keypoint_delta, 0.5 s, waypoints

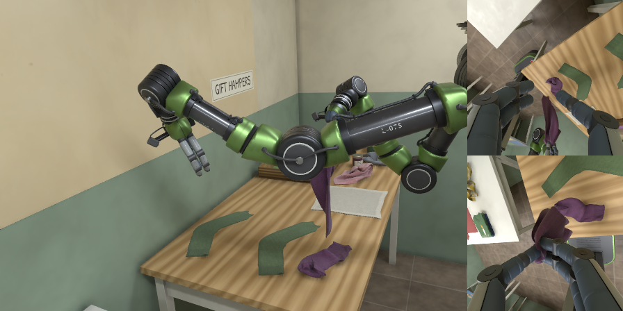R 262 348 1078, -29 89 -36, 56 46 69, 0, tips 0 -15 142, 12 0 144, -12 -1 146. L -112 298 899, 36 93 -1, -31 13 94, 31, tips 0 24 145, 12 -24 146, -12 -24 146. Base. Camera 1500, -2 29 96, 100 8 0

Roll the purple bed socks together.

R522500599496501504498501504t500518492i500486492m500483490 L607533525442507520422525506t500502501i500498501m500498501 B500500500
